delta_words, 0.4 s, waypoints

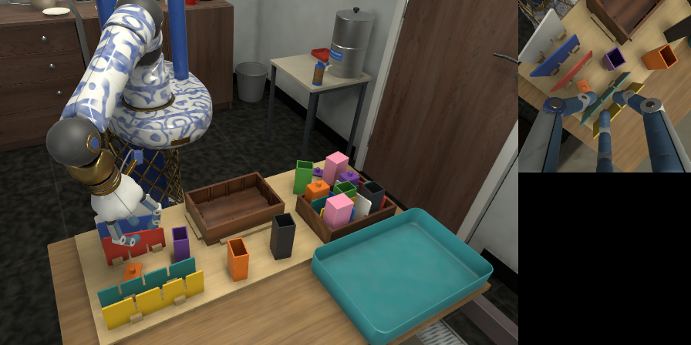R -208 570 544, 20 95 23, 69 3 -72, 28, tips 0 -22 146, 19 11 147, -19 11 147. Base. Camera 758, 3 61 79, 100 -6 0

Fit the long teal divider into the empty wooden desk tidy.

R right 18 down 23 near 30 tipaway 4 cw 17 tipright 7 close 1i500499500m500499500 B500500500
